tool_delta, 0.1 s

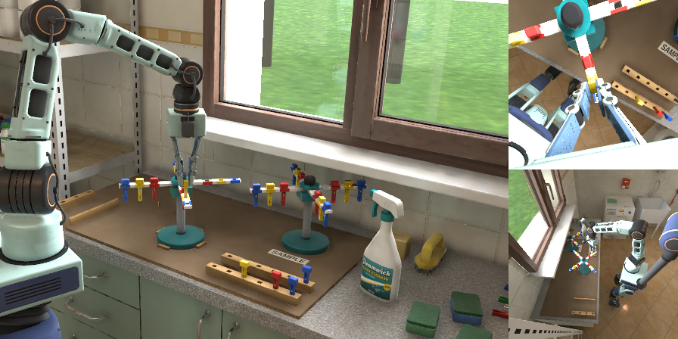R -160 552 1489, -1 100 1, 98 1 21, 13. Base. Camera 1695, 1 33 94, 100 -4 0

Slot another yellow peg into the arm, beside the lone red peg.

R500499526500500500487
